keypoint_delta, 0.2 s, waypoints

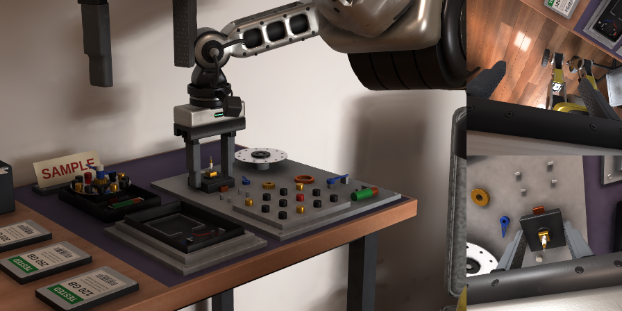R -39 389 1198, 1 100 0, -78 0 -63, 55. L -85 124 733, 0 100 0, 57 0 82, 110. Base. Camera 1266, 0 28 96, 100 1 0

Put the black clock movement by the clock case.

R500499500495500496505500504 B500500500
